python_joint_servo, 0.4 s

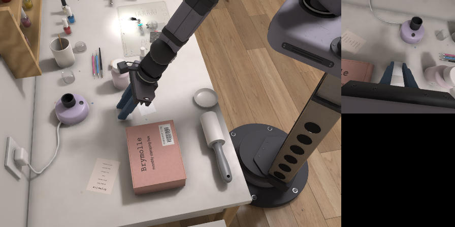R joints -56 62 80 -37 10 -134, 434 505 770, 36 35 -86, 71 -71 1, 30. Torso joints 802. Camera -17 894 1593, 32 -47 -83, -83 -56 0
arm.servo_j([-0.978, 1.090, 1.393, -0.650, 0.170, -2.335])
arm.gripper.move(0.030)
torso.move(0.802)

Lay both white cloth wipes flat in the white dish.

arm.servo_j([-0.978, 1.110, 1.379, -0.674, 0.164, -2.310])
